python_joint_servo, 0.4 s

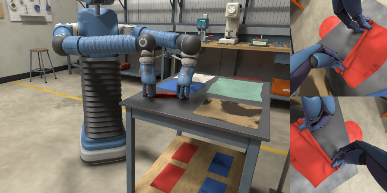R joints 94 0 -80 56 -110 88 -115, 875 185 827, -41 10 -90, 89 -15 -42, 0, tips 15 33 144, 25 43 143, 9 46 144, -10 42 138. L joints 93 36 -80 63 86 -82 -10, 923 331 823, -34 23 -91, -73 54 41, 0, tips 13 -34 143, 24 -44 143, 10 -48 145, -10 -41 137. Torso joints 236. Camera 1753 -79 1141, -91 25 -34, 26 97 2
right.servo_j([1.632, -0.002, -1.399, 0.972, -1.919, 1.543, -2.010])
right.gripper.move(0.000)
right.move_thumb(0.015, 0.033, 0.144)
right.move_index(0.025, 0.043, 0.143)
right.move_middle(0.009, 0.046, 0.144)
right.move_ring(-0.010, 0.042, 0.138)
left.servo_j([1.626, 0.632, -1.394, 1.107, 1.495, -1.429, -0.167])
left.gripper.move(0.000)
left.move_thumb(0.013, -0.034, 0.143)
left.move_index(0.024, -0.044, 0.143)
left.move_middle(0.010, -0.048, 0.145)
left.move_ring(-0.010, -0.041, 0.137)
torso.move(0.236)

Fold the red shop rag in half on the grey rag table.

right.servo_j([1.634, -0.017, -1.413, 0.941, -1.927, 1.546, -2.024])
right.move_thumb(0.016, 0.036, 0.144)
right.move_index(0.023, 0.049, 0.141)
right.move_middle(0.007, 0.051, 0.141)
right.move_ring(-0.010, 0.054, 0.138)
left.servo_j([1.626, 0.619, -1.401, 1.093, 1.477, -1.425, -0.163])
left.move_thumb(0.016, -0.035, 0.144)
left.move_index(0.022, -0.050, 0.141)
left.move_middle(0.007, -0.051, 0.141)
left.move_ring(-0.010, -0.051, 0.137)
